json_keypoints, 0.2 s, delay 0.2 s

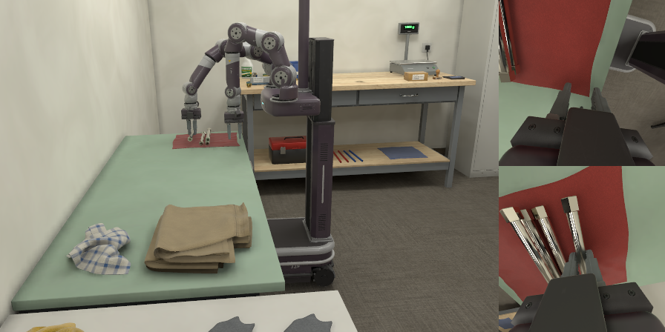R 514 3 197, 1 0 -100, 100 -5 1, 18. L 297 104 193, 0 0 -100, -100 -3 0, 41. Base. Camera 301 2228 759, -3 -95 -32, -100 4 -2
{"right": {"points": [513.1, 3.0, 316.6, 495.4, 4.5, 196.4, 533.5, 2.4, 196.8]}, "left": {"points": [297.2, 103.6, 313.1, 266.4, 103.0, 193.2, 327.4, 104.9, 193.0]}, "base": [0.0, 0.0, 0.000]}

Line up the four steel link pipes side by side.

{"right": {"points": [507.7, 2.6, 323.2, 494.2, 3.7, 203.0, 523.7, 2.5, 203.3]}, "left": {"points": [297.2, 103.5, 313.1, 266.4, 102.8, 193.2, 327.4, 104.8, 193.0]}, "base": [0.0, -0.2, 0.000]}
